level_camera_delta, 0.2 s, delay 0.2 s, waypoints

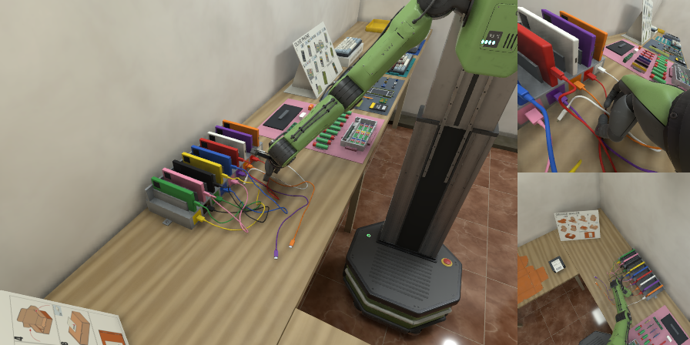R 10 759 920, -29 96 5, 22 2 98, 8, tips 17 30 106, 18 63 108, 6 44 74, -10 41 66. Base. Camera 789, -2 63 78, 100 2 0

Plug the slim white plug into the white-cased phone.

R500501501501500501492t500505500i501493500m500500500r500499500 B500500500
